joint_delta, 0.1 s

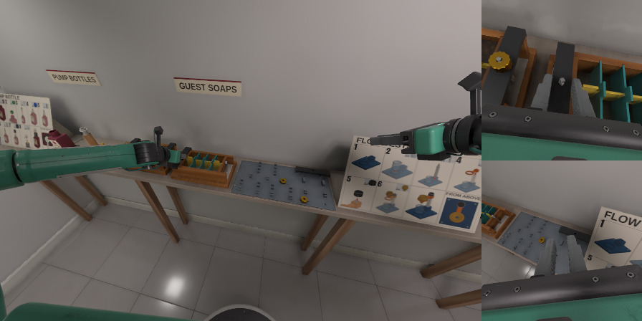R joints 100 86 -75 133 -96 57 28, 515 -324 1123, 75 35 -57, 42 -91 0, 18. L joints 101 62 -117 111 -141 41 70, 684 327 894, 77 -10 -64, -13 -99 -1, 29. Torso joints 551. Base. Camera 138 6 1352, 76 6 -65, 8 -100 0

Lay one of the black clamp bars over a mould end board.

L499499500500500500501510 B500500500
